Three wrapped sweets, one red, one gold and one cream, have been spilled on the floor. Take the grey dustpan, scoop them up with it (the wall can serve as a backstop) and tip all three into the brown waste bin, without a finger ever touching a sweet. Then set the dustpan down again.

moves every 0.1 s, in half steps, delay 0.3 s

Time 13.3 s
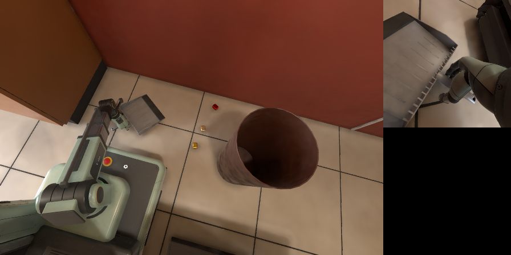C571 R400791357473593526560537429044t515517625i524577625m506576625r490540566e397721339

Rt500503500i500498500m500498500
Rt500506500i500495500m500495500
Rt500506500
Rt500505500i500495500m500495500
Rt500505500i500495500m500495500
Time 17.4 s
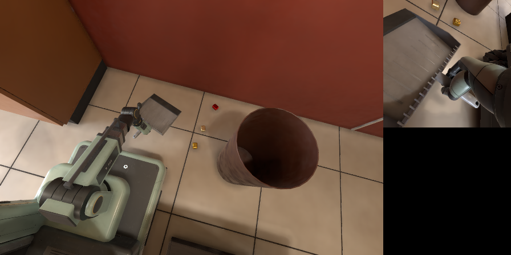C571 R440776342464592516580539455000t517534622i524550625m505540618r490544555e427708322

R633480441502482496500
R634482439503480497500t500521492i494482491
R631484436503480497500
R629486430502478496500
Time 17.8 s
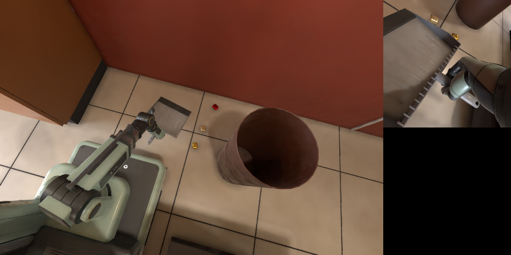C571 R462773333462592513585540464000t517534622i524550625m505540618r490544555e443705314

R625488426502478496500
R622490421502476496500
R619492415501474498500
R613492408501472498500
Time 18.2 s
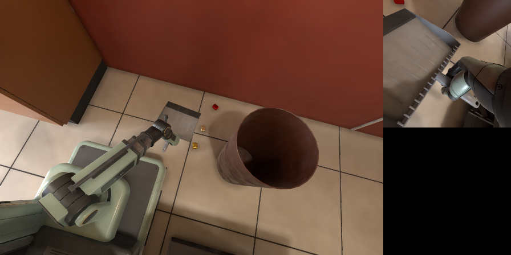C571 R483770322461592509588540475000t517534622i524550624m505540618r490544555e460703305

R605492400499472497500
R596492392499472497500t500520493
R584492384495474498500
R570492376492478499500
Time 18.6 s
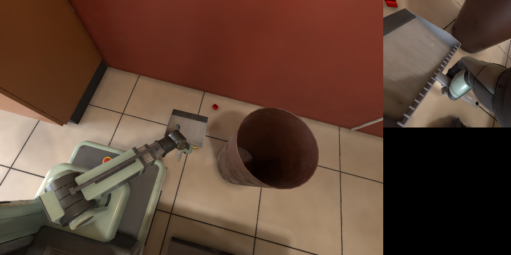C571 R501769308460592504591540488000t517534622i524550624m505540618r490544555e475702294

R556492369487482499500
R540492365485488500500
R524494362480494500500
R511494361476502500500i494481490
